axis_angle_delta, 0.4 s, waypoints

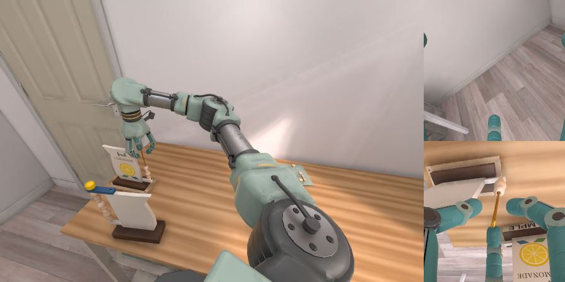R 588 -342 992, 11 -4 -99, -95 30 -12, 31, tips 0 -24 147, 20 12 147, -21 11 147. L 379 487 1233, 97 4 -25, 6 -100 4, 142, tips 0 82 147, 71 -41 147, -71 -41 147. Base. Head -56 33. Camera 75 -73 1371, 47 -70 -54, -83 -56 0

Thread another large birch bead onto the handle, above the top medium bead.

right position: -4.4 -4.8 3.8; rotation: -0.14 -0.23 -0.96 5.0; gripper: 3.2; thumb: 0.0 0.0 0.0; index: 0.1 0.0 0.0; middle: 0.0 0.0 0.0
left position: 0.0 0.1 0.0; rotation: 0.85 -0.52 -0.04 0.1
base: 0.0 0.0 0.0
